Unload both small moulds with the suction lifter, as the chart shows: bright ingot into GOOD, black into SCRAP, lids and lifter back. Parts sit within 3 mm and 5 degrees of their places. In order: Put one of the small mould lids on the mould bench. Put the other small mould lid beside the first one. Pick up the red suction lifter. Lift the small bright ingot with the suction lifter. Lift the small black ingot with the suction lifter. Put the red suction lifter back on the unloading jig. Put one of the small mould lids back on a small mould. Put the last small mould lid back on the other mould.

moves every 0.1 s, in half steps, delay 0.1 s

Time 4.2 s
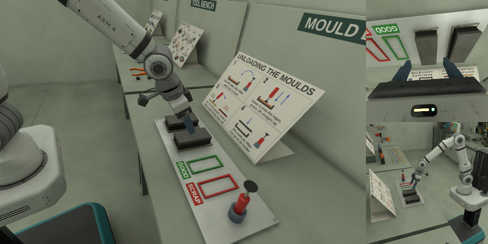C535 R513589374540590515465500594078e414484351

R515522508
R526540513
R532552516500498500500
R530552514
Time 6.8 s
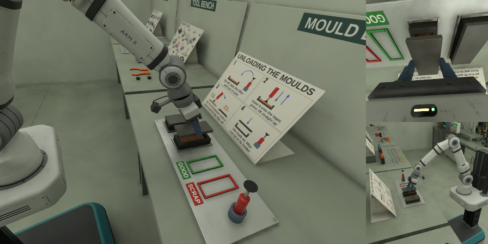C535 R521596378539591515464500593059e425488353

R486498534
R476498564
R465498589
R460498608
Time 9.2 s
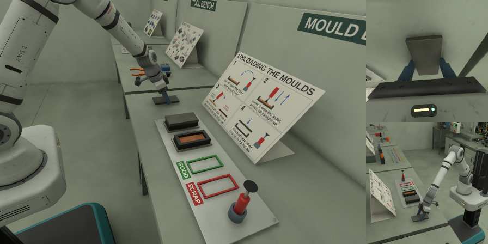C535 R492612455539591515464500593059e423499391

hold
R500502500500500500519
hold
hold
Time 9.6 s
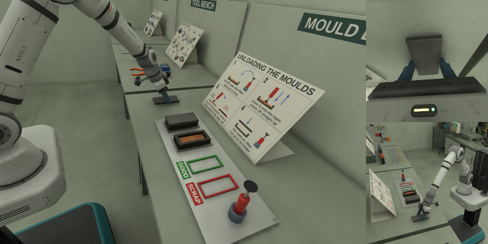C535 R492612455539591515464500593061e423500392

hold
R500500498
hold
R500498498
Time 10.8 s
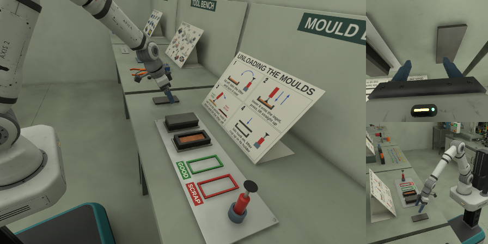C535 R498599435540590516464500593078e419491376

R540480386
R540484390
R537494398
R533500411
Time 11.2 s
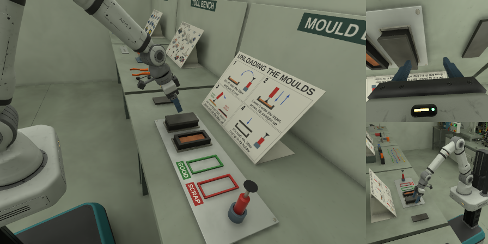C535 R506596412540590516464499593078e419487365

R524504434
R517504457
R508502481
R503502494
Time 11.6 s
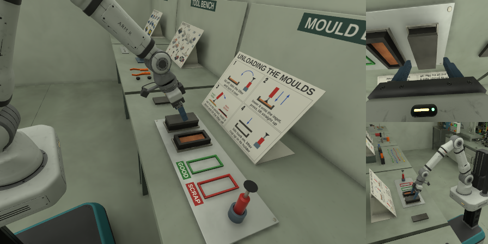C535 R509597402540590516464499593078e420487362

hold
hold
R500504502
R502512502
R506522503
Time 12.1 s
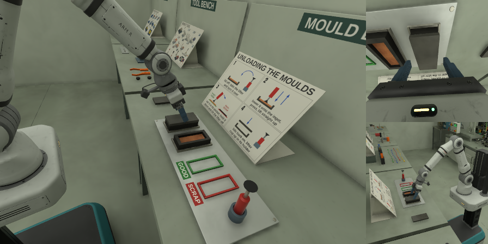C535 R510598403540590515464500593078e421488362

R510526503
R508522503
R506516503
R502508502
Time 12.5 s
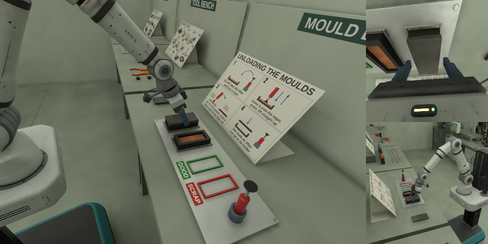C535 R511603403540591515464500593078e425490364

hold
hold
R500498500500500500474
hold
R500500500
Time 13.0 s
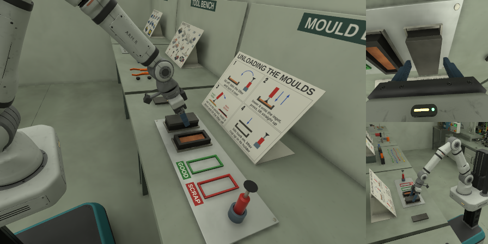C535 R512603403540590515464500593078e425490364

hold
hold
hold
R500498500
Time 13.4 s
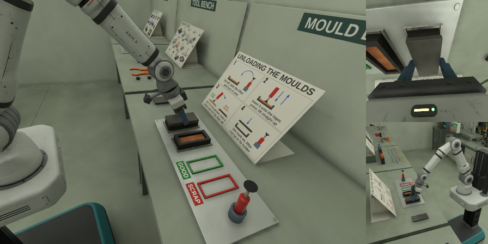C535 R512603403540590515464500593060e425490364

R500486500
R500470500500500500490
R500460500
R500464500
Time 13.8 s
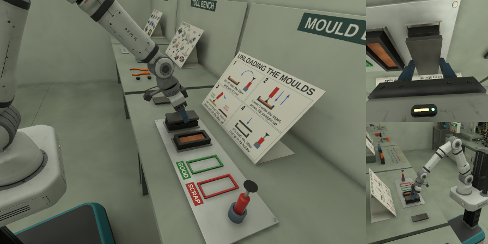C535 R512599403540591515464500593059e422488363

R500478500
hold
hold
R500498500
hold
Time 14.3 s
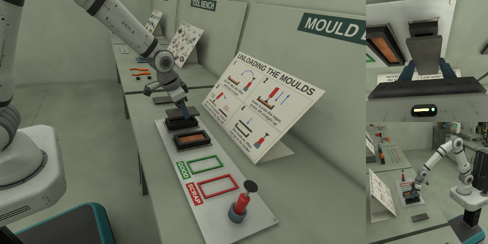C535 R512596403540591515464500593059e421488362

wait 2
R494500515
R488500532
R478500561
R468504581
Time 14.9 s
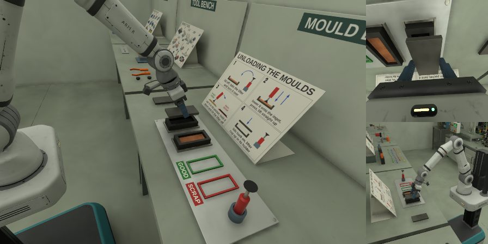C535 R510596408540591515465500593059e421488365

R465518589
R467534585
R471550572
R476556560
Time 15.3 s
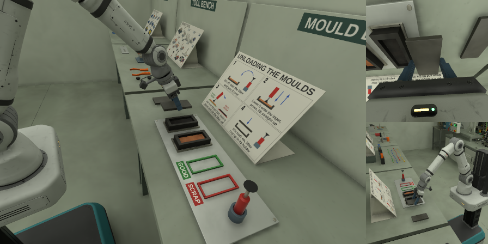C535 R503601425540591515465500594059e422491374

R483550539
R491540521
R495524509
R498512502
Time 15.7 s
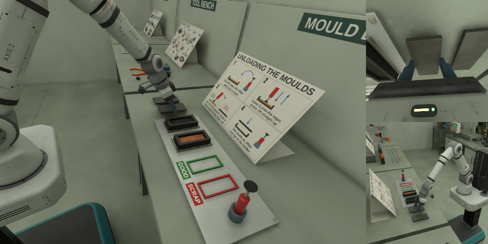C535 R500611433540591515465500594059e425495380

hold
hold
R500504500500500500519
hold
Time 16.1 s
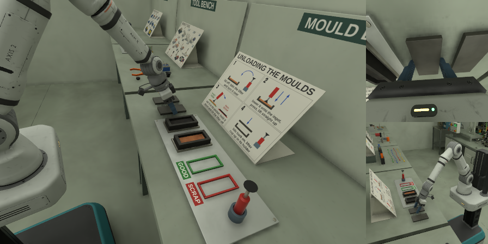C535 R500612433540590515464500593059e425495380

hold
hold
hold
hold
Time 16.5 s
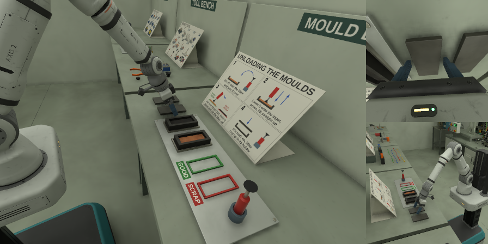C535 R500612433540590515465500594078e426495380

R500500498
R500490498
R497478494
R493458491500498498500
R492444483497494496468
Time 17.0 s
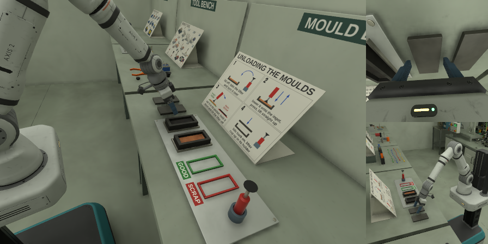C535 R500608432540590515464500593078e423493378

R496440466495482493500
R501446449492470485500
R511460430489456475500
R519474417484444470500
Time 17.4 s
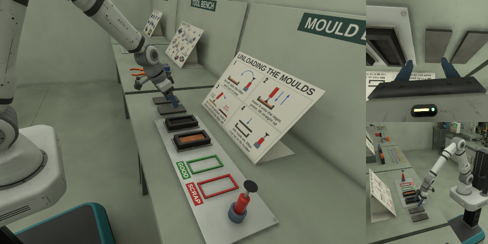C535 R499598424545588518450507586065e417488371

R523484410479442466500
R523488412477444463500
R521488415475446463500
R523486414473450461500
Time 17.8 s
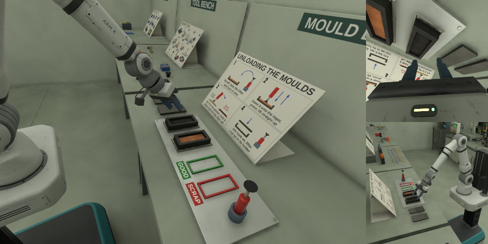C535 R504594404557577528424537553046e412484359

R525486412470452459500
R526484404468454454500
R527484398463454450500
R526484394459454449500
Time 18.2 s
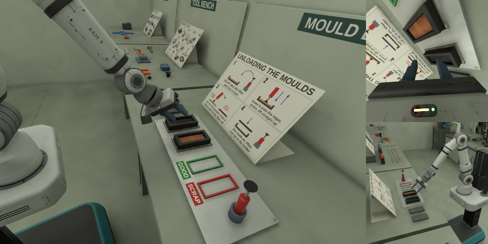C535 R509592385569564534429569514046e411483351

R527484396455458447500
R527486396455462447500
R527486396453466446500
R525484396450468444500
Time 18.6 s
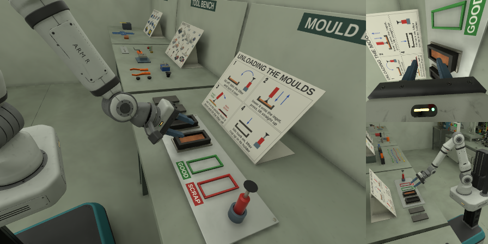C535 R514589366578550537456587476046e414483345

R523484396448472444500
R523484398448476442500
R523484400448480442500
R524484402448484442500
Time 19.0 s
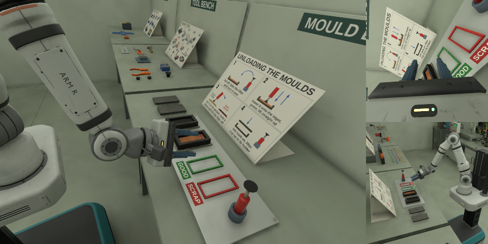C535 R520585342588527540505577436046e425488332

R522484402448488440500
R520484405448490440500
R520486409448492440500
R519488415450496442500
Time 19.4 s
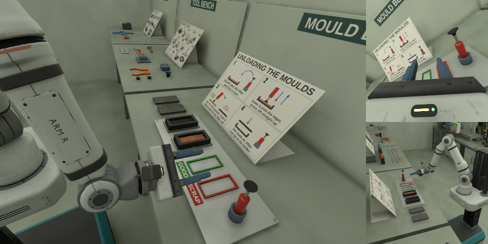C535 R524582323591504541536539416046e434496318

R522498422455498447500
R530512436464500458500
R536526451476500471500
R540536469488502485500
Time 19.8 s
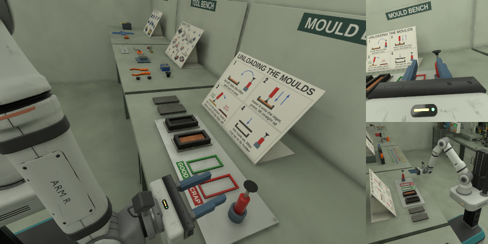C535 R529583310590488543544506410046e441505308

R536538479495502495500
R527530490500500498500
R517518494
hold
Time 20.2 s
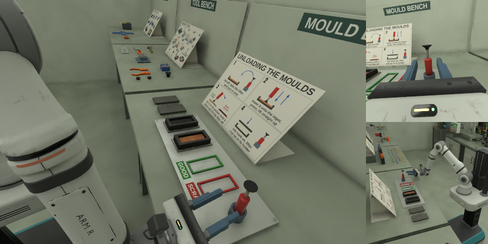C535 R536590306589486544544500410046e448514303

R502500500
hold
hold
R508504503500500500491
R517508510
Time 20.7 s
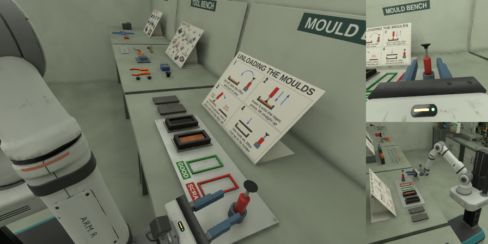C535 R537590306589486543544501410046e450516303

R533514518
R543518523
R543516521
R537512519
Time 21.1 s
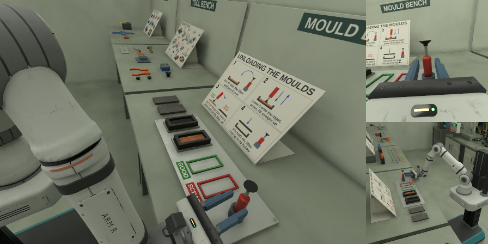C535 R544593309589486543544501410037e453519305

R524506513
R515504508
hold
R502500500
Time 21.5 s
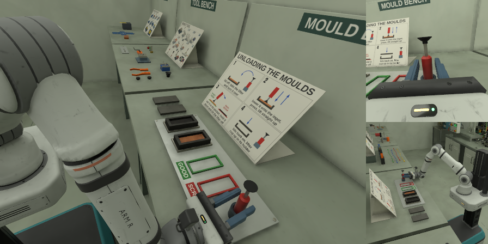C535 R548594312589485543544501410037e457521307

R500500500500500500475
hold
R500500500
hold
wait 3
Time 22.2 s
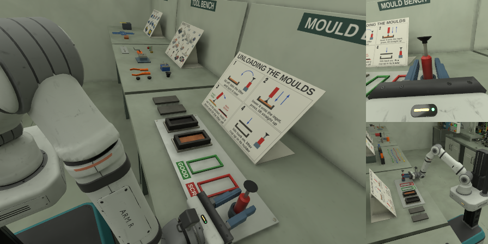C535 R548594312589486543544501410029e457522307

hold
hold
hold
R500490500
R500478500
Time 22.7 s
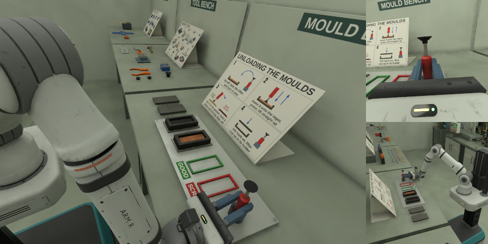C535 R548594312589486543544501410023e457522307

R500458500
R500444502500500502500
R497438506507500505500
R494444515518500512500
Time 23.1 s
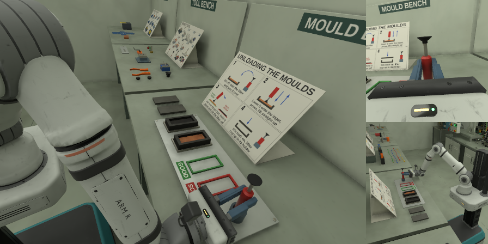C535 R548587312589486543544501410023e453516309

R490460530537500521500
R485478542553498531500
R482492551563498538500
R481498555570500541500
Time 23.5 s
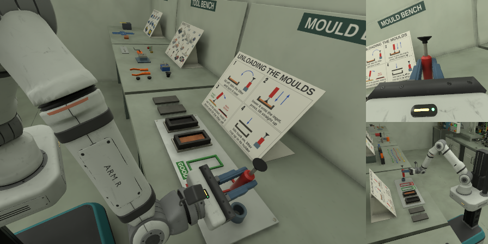C535 R546579318591489541542529414023e448507315

R479500557572500541500
R479502559572500541500
R479502557574502541500
R478500559574504541500
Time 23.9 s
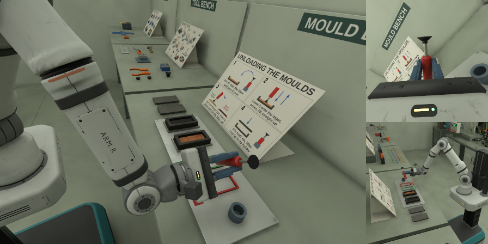C535 R542579331593498537523581447023e442500326

R478500559574504539500
R478500559574504539500
R479502559576504539500
R478500561576506539500
